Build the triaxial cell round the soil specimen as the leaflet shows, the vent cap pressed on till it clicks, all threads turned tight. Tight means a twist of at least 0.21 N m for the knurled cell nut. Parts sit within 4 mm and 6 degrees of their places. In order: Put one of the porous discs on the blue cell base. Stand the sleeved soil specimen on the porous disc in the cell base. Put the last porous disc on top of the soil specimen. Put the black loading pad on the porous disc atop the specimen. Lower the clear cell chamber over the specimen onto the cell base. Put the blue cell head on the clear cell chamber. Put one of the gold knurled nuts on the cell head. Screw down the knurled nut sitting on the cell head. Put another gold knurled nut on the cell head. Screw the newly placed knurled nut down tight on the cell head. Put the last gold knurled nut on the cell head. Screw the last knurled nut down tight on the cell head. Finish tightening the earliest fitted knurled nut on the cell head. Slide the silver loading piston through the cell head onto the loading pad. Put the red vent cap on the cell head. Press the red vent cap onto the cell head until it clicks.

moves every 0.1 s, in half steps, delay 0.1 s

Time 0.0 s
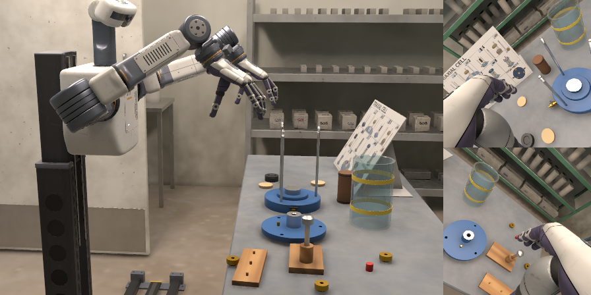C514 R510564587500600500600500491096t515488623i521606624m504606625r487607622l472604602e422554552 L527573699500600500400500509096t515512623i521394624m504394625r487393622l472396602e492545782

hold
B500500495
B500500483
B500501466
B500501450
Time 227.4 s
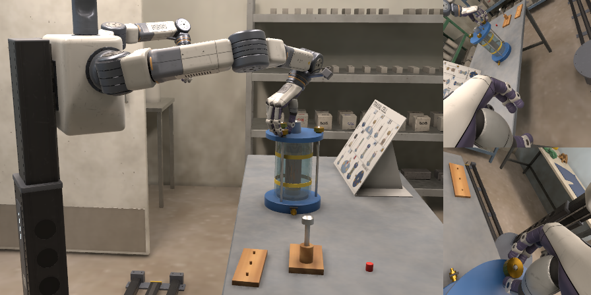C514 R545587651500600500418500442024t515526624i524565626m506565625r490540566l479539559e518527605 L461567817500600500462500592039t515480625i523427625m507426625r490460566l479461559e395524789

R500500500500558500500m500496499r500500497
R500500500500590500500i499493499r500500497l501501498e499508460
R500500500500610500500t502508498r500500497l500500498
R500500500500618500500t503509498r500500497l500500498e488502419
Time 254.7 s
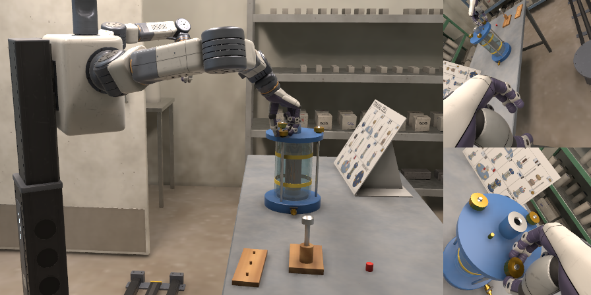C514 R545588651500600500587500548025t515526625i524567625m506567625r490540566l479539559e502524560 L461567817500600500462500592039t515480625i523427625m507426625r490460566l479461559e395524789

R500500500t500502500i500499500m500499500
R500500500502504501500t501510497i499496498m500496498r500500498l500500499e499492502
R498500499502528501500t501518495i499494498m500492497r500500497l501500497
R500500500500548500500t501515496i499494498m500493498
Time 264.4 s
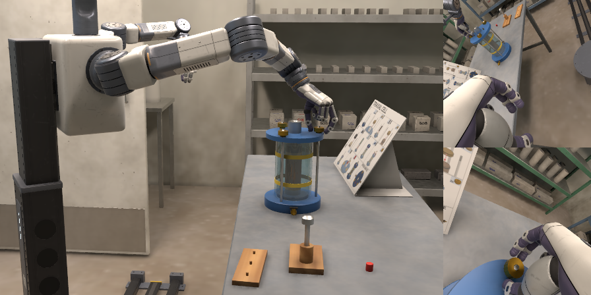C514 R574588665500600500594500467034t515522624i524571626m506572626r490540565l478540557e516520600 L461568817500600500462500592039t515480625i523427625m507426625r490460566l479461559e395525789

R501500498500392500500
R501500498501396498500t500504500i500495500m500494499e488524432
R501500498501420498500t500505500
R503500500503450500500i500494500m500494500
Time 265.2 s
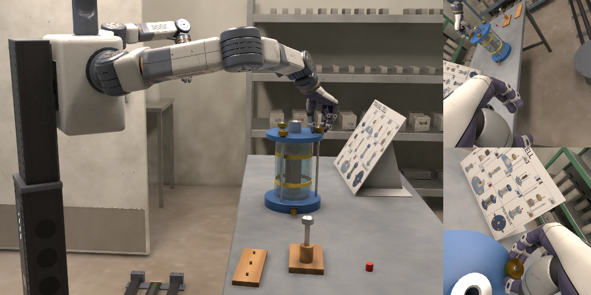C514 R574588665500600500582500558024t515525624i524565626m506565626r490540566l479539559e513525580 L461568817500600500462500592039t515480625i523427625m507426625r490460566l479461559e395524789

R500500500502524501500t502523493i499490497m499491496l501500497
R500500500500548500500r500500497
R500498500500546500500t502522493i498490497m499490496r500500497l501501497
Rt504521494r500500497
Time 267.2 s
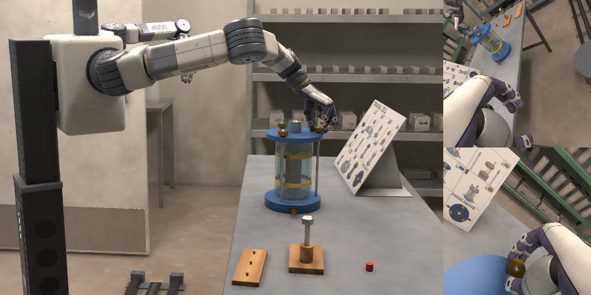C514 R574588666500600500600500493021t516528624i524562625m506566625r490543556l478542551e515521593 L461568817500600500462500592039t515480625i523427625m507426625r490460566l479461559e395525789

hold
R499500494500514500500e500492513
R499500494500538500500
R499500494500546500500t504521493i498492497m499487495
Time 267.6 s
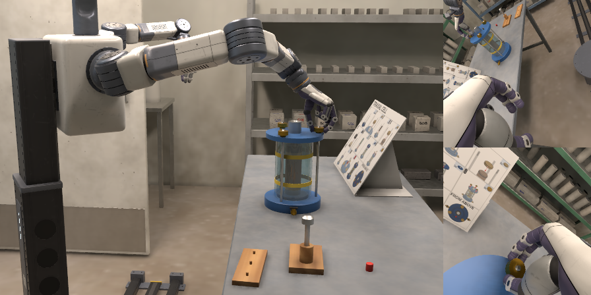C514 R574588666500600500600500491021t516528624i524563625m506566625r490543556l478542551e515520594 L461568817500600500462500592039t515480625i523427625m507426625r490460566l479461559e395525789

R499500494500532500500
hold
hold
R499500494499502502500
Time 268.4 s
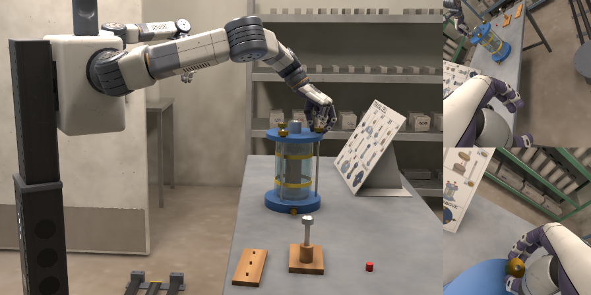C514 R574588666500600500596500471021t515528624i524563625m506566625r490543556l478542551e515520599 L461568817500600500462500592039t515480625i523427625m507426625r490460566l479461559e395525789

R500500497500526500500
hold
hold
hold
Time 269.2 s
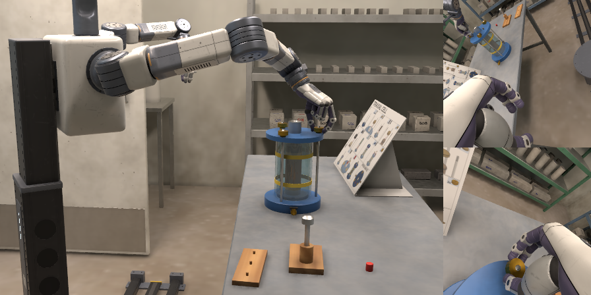C514 R574588666500600500589500454020t517529624i524562625m506566625r490543556l478542551e516520604 L461568817500600500462500592039t515480625i523427625m507426625r490460566l479461559e395525789

Rt502520493i498493498m500487494
hold
hold
R497500495499496502500t501510497i499496499m500493497
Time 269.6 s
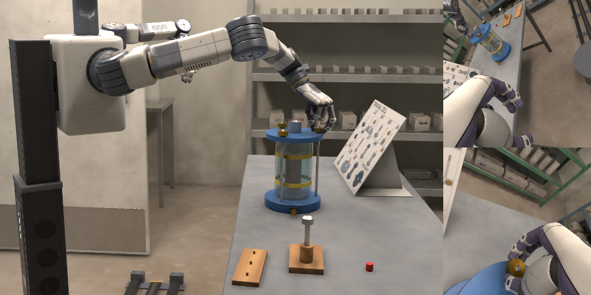C514 R574588666501600500587499450020t517529624i524562625m506566625r490543556l478542551e516519605 L461568817500600500462500592039t515480625i523427625m507426625r490460566l479461559e395524789

R498500493499490502500t500499500i500499500m499500500
R498500493502468501500t500498500i500502500m500502500
R497500495502442501500t500496500i500504500m500504500
R497500495500412500500t499495500i500506500m500505500r500499502l500499501e491504416
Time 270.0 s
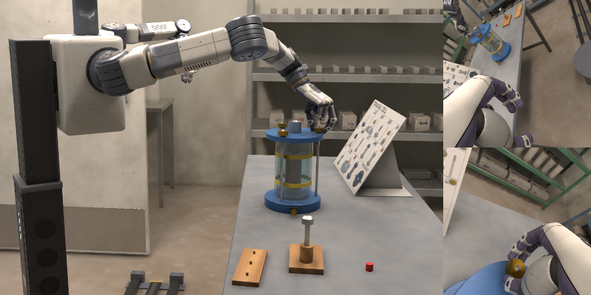C514 R574588666500600500590500457023t518527624i524563625m506568625r490543556l478542551e516519603 L461568817500600500462500592039t515480625i523427625m507426625r490460566l479461559e395524789

R498500496500394500500t498495500i499507500m500503500r500497503l500498505
R498500499500386500500t498497500r500498506l500499504e485516411
R499500502500390500500t498503500i500497500m500496500r500499509l501499508
R500498503501412498500i500496500m500495500
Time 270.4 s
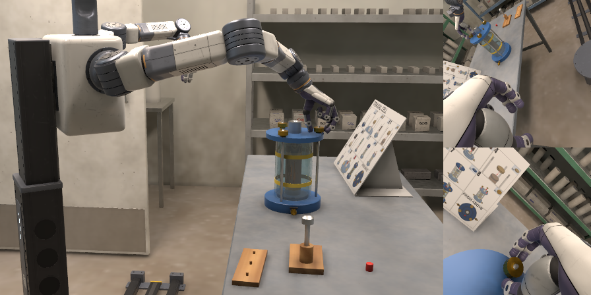C514 R574588665500600500600500507033t516522624i524570625m506572625r490541558l478540553e514521588 L461567817500600500462500592039t515480625i523427625m507426625r490460566l479461559e395525789

R500498503503442500500m500495500
R500500500503470500500t500503500i500496500m500495500
R499500502500486500500t500500501m500495500
R500500500500494500500t500498501i500496501m501500500
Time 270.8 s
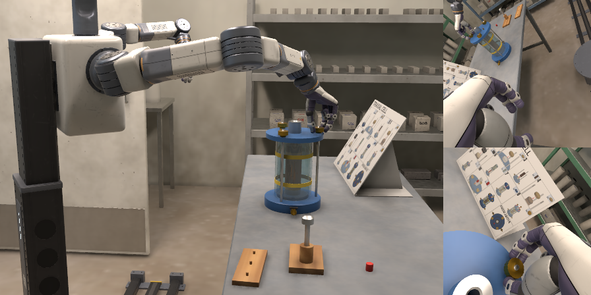C514 R574588665500600500583500556026t515525624i524567625m506567625r490541566l479539560e513525581 L461567817500600500462500592039t515480625i523427625m507426625r490460566l479461559e395525789

Rt500506498i499498499m500497498r500500499l500500499
R498502499500520500500t501515496i499494498m500493497r500500497l500500497
R498500499500546500500t502519494i499492497m499490496e502480520
R500498500501546498500t502517495r500500497l501500497
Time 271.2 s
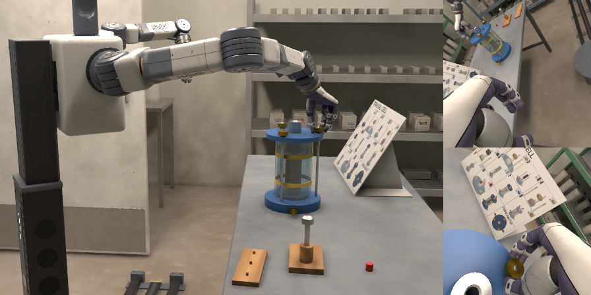C514 R574588665500600500583500556024t515527624i524565625m506566625r490541565l479539559e513525581 L461568817500600500462500592039t515480625i523427625m507426625r490460566l479461559e395525789

R500498500501528498500t503519495i498490497m499488496r500500497l501501498
Rt505520494m499487495r500500497l501501498
Rr500500497l500500498
Rr500500497l500500498
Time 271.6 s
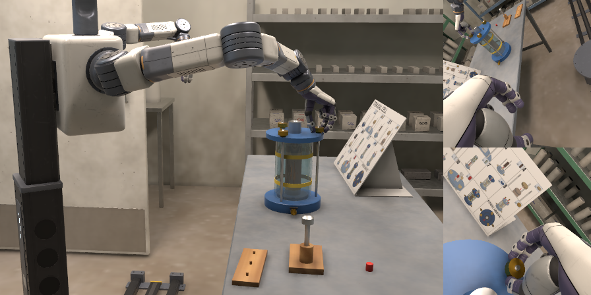C514 R574588666500600500593499537022t512528624i524564625m506566625r490541561l479540556e513523583 L461568817500600500462500592039t515480625i523427625m507426625r490460566l479461559e395525789

R501498498499510502500l500500498
R500500500499532502500r500501497l500501498
R500500500500546500500
R500498500500534500500
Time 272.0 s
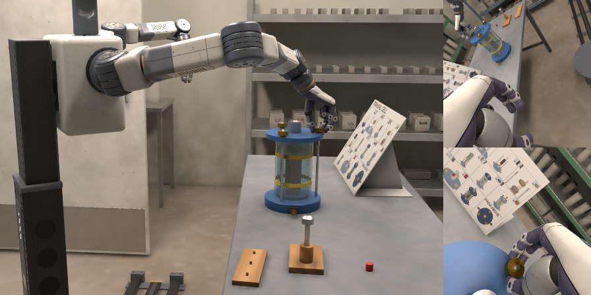C514 R574588665500600500595500530021t513528624i524564625m505565625r490541558l479540553e513522585 L461568817500600500462500592039t515480625i523427625m507426625r490460566l479461559e395525789

R500498497500516500500t507520494r499501499l500501499
hold
hold
R498500499500512500500t509520494i498491497r500501499l500500499e500488513
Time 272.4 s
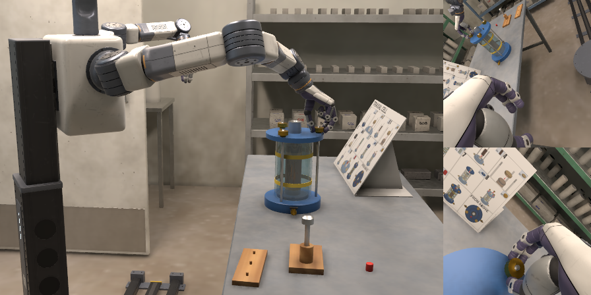C514 R574588665500600500599500515021t511528623i524563625m505565625r490542557l478542552e514522587 L461568817500600500462500592039t515480625i523427625m507426625r490460566l479461559e395525789

R498500499500522500500
R498498499498520499500
hold
R500500497t510520494m500487495
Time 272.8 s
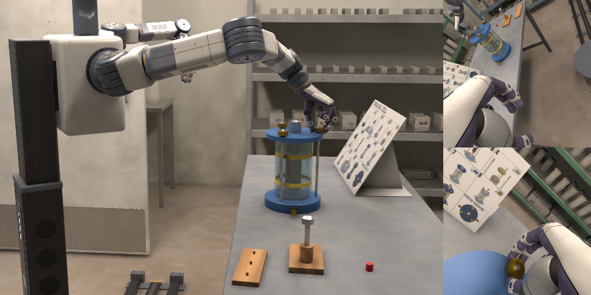C514 R574588666500600500600500507021t511528623i524563625m505565625r490543556l478542551e514520590 L461568817500600500462500592039t515480625i523427625m507426625r490460566l479461559e395525789

hold
hold
R500500497500514500500t511521494
R500500497500524500500
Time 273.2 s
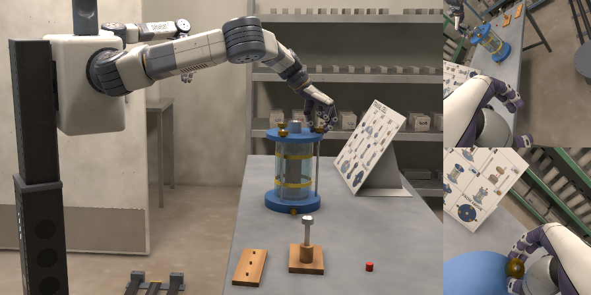C514 R574588665501600500600499506021t512528624i524563625m506565625r490543556l478542551e514520590 L461568817500600500462500592039t515480625i523427625m507426625r490460566l479461559e395525789

R500500497500522500500
hold
hold
hold
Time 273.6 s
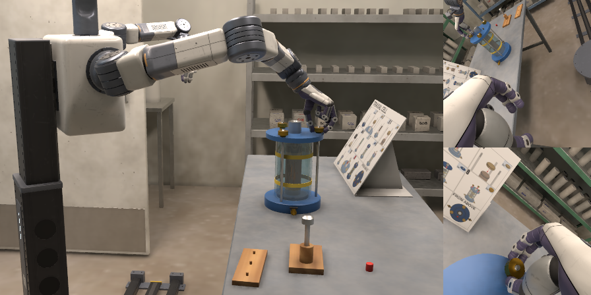C514 R574588665501600500600499495021t512528624i524563625m506565625r490543556l478542551e514520592 L461568817500600500462500592039t515480625i523427625m507426625r490460566l479461559e395525789

R500500497499518502500t512521493
R500500497499532502500
R498500499500530500500
hold
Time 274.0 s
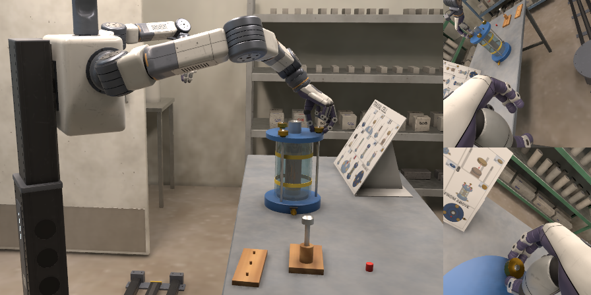C514 R574588665500600500599500484021t513528624i524563625m506565625r490543556l478542551e515520595 L461568817500600500462500592039t515480625i523427625m507426625r490460566l479461559e395525789

Rt505519494m499486494
hold
Rt501518494
R498500496499498502500t501509498i499496499m500493497
R498500496499496502500t501500500i500501500m501500500
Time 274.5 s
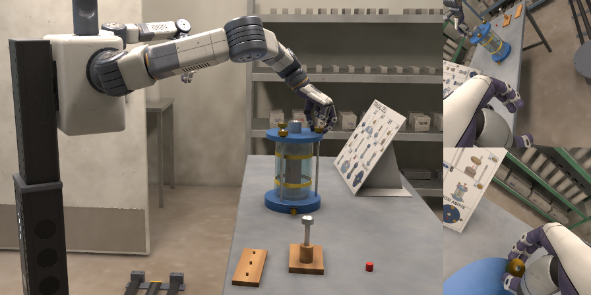C514 R574588666501600500598499481020t519529624i524563624m505565625r490543556l478542551e515520596 L461568817500600500462500592039t515480625i523427625m507426625r490460566l479461559e395525789

R498500496500480500500t501498500i500502500m500502500
R498500496500456500500t501496500i500504500m500504500
R498500496500436500500t500496500i500504500m500504500e491506444
R500500497502430501500
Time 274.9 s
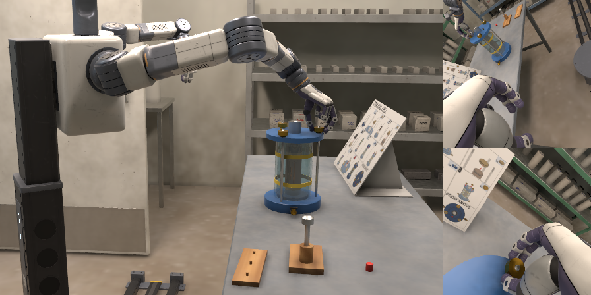C514 R574588665500600500600500493025t520527624i524566625m505568626r490543556l478542551e515520593 L461568817500600500462500592039t515480625i523427625m507426625r490460566l479461559e395525789

R500500500502430501500
R499500502500430500500t498499500i500501500m500501500r500498502l500499501
R499498502501440498500t495504501i500497501m501494500r500498510l501497509
R500500500501456498500t495503501r500498510e495510478
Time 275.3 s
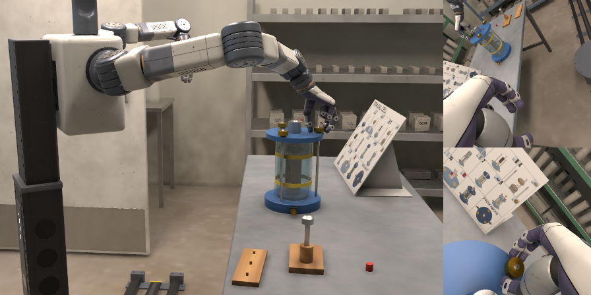C514 R574588665500600500593501538031t520524624i524568625m506571626r490542556l478542551e513523584 L461567817500600500462500592039t515480625i523427625m507426625r490460566l479461559e395524789

R501500498500472500500t497504500i500496500m500494499
R500500500500482500500i499494500m500499500
Ri499498499m500498499
Rt500511498i499495499m500494498r500500499l500501499
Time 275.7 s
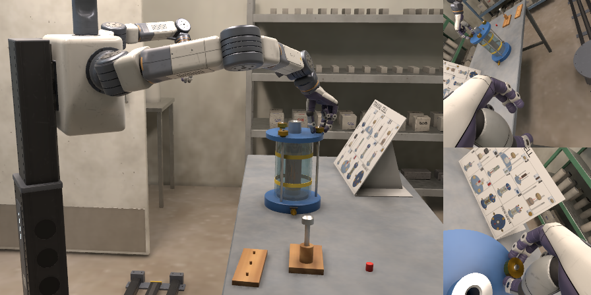C514 R574588665500600500583500556025t515526625i524566626m506567626r490540566l479539559e513524581 L461568817500600500462500592039t515480625i523427625m507426625r490460566l479461559e395524789

R500500500500514500500t501519494i499492497m499490496r500500497l501500497
R500500500500540500500t502524492i498489496m499488495
R500500500500548500500i498489496r500500497l501500497
R500498500500534500500i498489497r500500497l501500497
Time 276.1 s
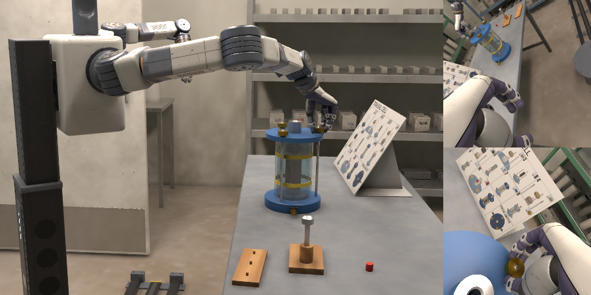C514 R574588665500600500586500551021t514528624i524564625m506566625r490540564l479539557e513524581 L461567817500600500462500592039t515480625i523427625m507426625r490460566l479461559e395524789

R501498498t507522493m500487495
R503498497r500500497l500500498
hold
R501498498500506500500t509523493r500501497l500501498
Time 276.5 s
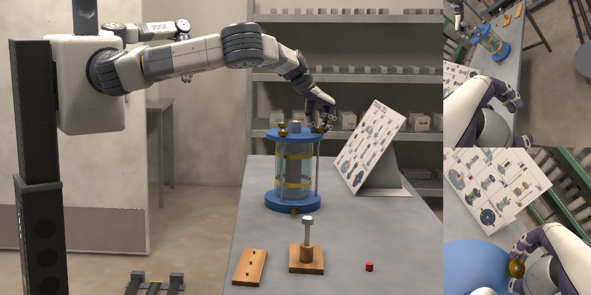C514 R574588666500600500593500538021t511528624i524563625m506566625r490540561l480539555e513523583 L461568817500600500462500592039t515480625i523427625m507426625r490460566l479461559e395524789

R501500498500526500500e502486517
R501500498500546500500
R500498497498542499500t510524492r500501498l500501499
hold
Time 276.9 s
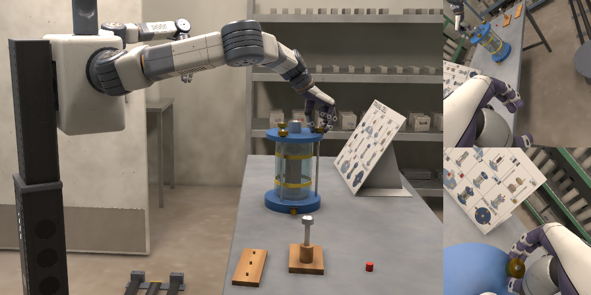C514 R574588666500600500596500529021t511528624i524563625m507566625r490541558l479540553e513521586 L461567817500600500462500592039t515480625i523427625m507426625r490460566l479461559e395524789

hold
Rt506522492i498492497m499485494r499501499l500501499
hold
R503500493500508500500
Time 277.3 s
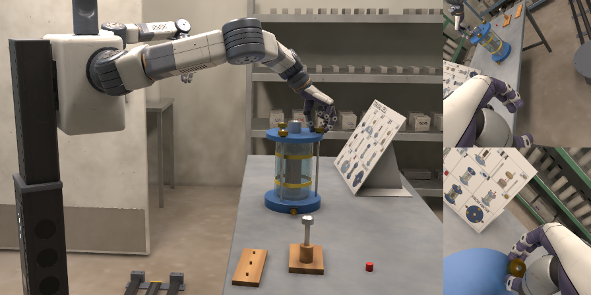C514 R574588666500600500599500516020t515529624i524562625m507567626r490541556l479541552e514521588 L461568817500600500462500592039t515480625i523427625m507426625r490460566l479461559e395524789

R503500493500520500500
R502500491500522500500
R502500491499516502500
R502500491
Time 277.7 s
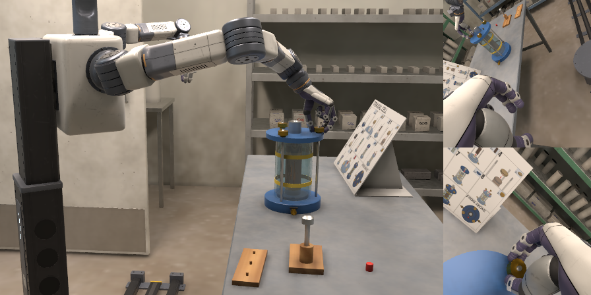C514 R574588666501600500600499508020t515529624i524561625m507567626r490542556l478542551e514520590 L461568817500600500462500592039t515480625i523427625m507426625r490460566l479461559e395524789

Rt501519494m498483494r500501500
hold
Rt500514495i499495498m499487495
Rt500505499i500498500m500495499
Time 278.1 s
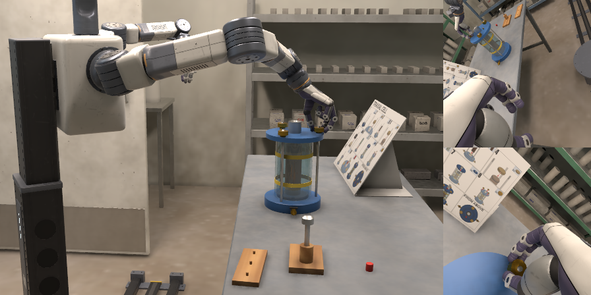C514 R574588667500600500600500506017t520532624i524560624m507567626r490543556l478542551e514520591 L461568817500600500462500592039t515480625i523427625m507426625r490460566l479461559e395524789

R502498488t500499500i500501500m501501500r500499500
Rt500497500i500503500m500503500
Rt500495499i500505499m500505499
R499500494t496491500i500510500m499508499r500499502l500498504
Rt495490500i499511500m499504499r500499506l500499503
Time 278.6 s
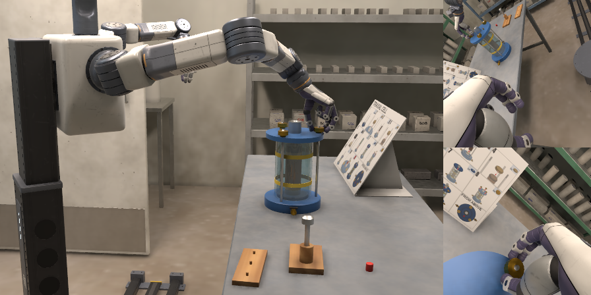C514 R574588665500600500600500505025t521527624i525565625m507570626r490542556l478542551e514520590 L461568817500600500462500592039t515480625i523427625m507426625r490460566l479461559e395524789

Rt495493501r500499505l501498506
Rt497498500i499503500m500499500l501499504
Rt499501500i500499500r500500502l500500503
R500498500r500500502l500500502
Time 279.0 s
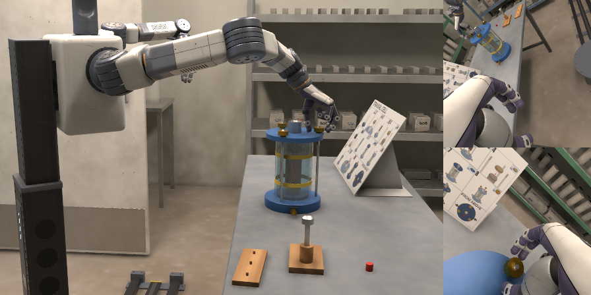C514 R574588665500600500600500505040t515519624i523575625m506574625r490541562l479539557e514520590 L461568817500600500462500592039t515480625i523427625m507426625r490460566l479461559e395524789

R500494500r500500502l500500502
R501486498r500500502
R498468493500496500500t500499500r500500502
R495454481500490500500r500500502
R488464444500470500500e475492423
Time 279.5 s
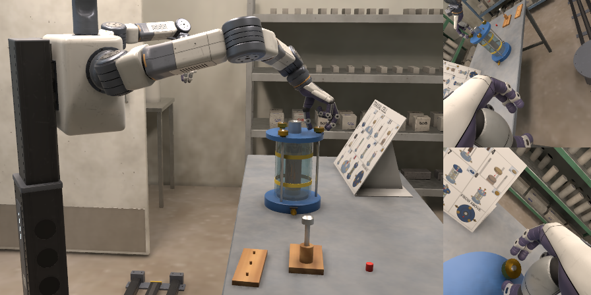C514 R574586665500600500600500505039t515520624i524574625m507574625r490541564l478539559e514519589 L461568817500600500462500592039t515480625i523427625m507426625r490460566l479461559e395524789

R483488407500452500500i500501501e460512381
R477508379500438500500e446536354
R475514375502434501500e438548360
R475514378502434501500
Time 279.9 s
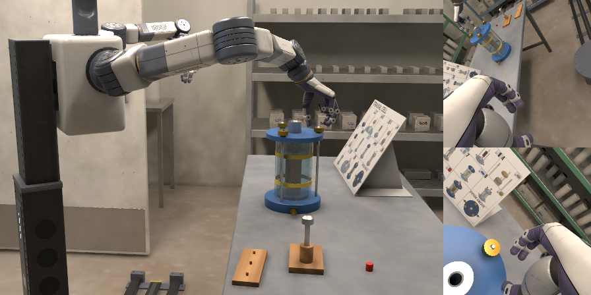C514 R571581651500600499595500531040t515519624i524575626m507574625r490541566l478539559e507521571 L461568817500600500462500592039t515480625i523427625m507426625r490460566l479461559e395525789

R476514380500434500500
R476512380500434500500
R477510379500434500500
R475512378500434500500
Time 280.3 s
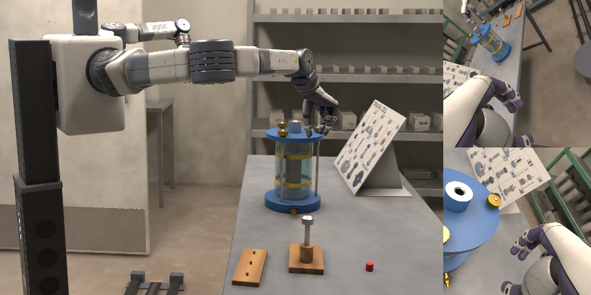C514 R566584628500600500574500568040t515519624i524575626m507574625r490541566l478539559e495531549 L461568817500600500462500592039t515480625i523427625m507426625r490460566l479461559e395524789

R477512376500432500500
R475512378500432500500
R477512379498432499500
R476512380498432499500
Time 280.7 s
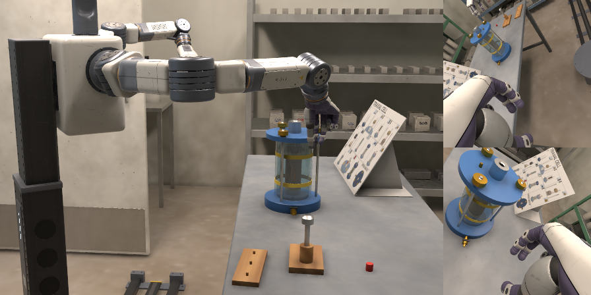C514 R562586605500600501539500592040t515519624i524575626m507574625r490541566l478539559e485538540 L461567817500600500462500592039t515480625i523427625m507426625r490460566l479461559e395524789

R476514380498430499500
R477516382499426502500
R478518387499424502500
R482520395499420502500e538484533
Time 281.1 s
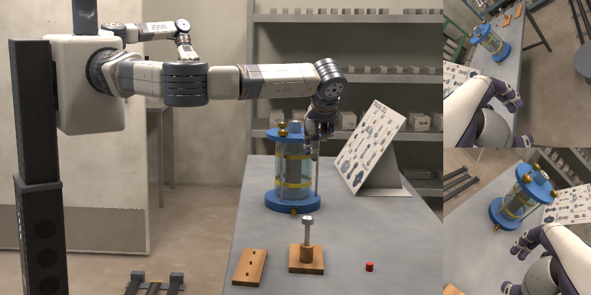C514 R557588582501600501496499600040t515519624i524575626m507574625r490541566l478539559e483540538 L461567817500600500462500592039t515480625i523427625m507426625r490460566l479461559e395524789

R482524404497420500500e544484535
R483532407497432500500e536490532
R481546408496448502500e528500525
R485558432496464502500e524506522
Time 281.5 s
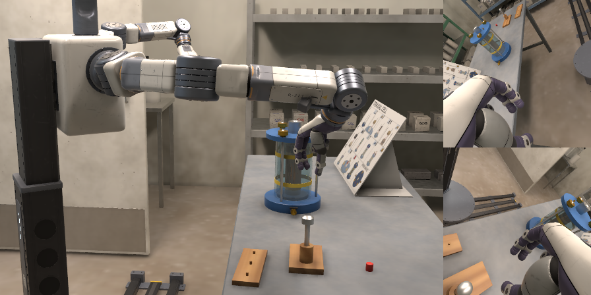C514 R554592565501600502454499589040t515519624i524575626m507574625r490541566l478539559e489538543 L461568817500600500462500592039t515480625i523427625m507426625r490460566l479461559e395524789

R493562464497476500500
R500544490
R501520498497496500500
hold
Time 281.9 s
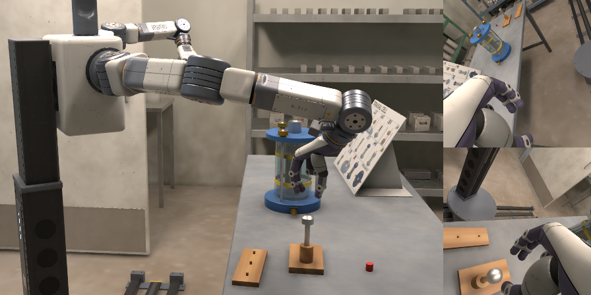C514 R551603554500600501435499576040t515519624i524575626m507574625r490541566l478539559e493539547 L461567817500600500462500592039t515480625i523427625m507426625r490460566l479461559e395525789

hold
hold
R502524501
R502546501
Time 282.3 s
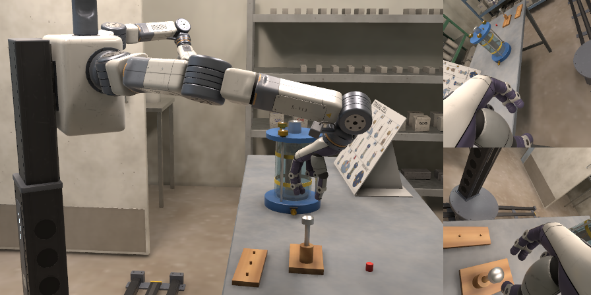C514 R551604554500600500435500576040t515519624i524575626m507574625r490541566l478539559e493539547 L461567817500600500462500592039t515480625i523427625m507426625r490460566l479461559e395525789

R502560501
R500558500t500504501i500494500m500495500
R500554500
R500548500501500498500t500505500i500493499m500495500
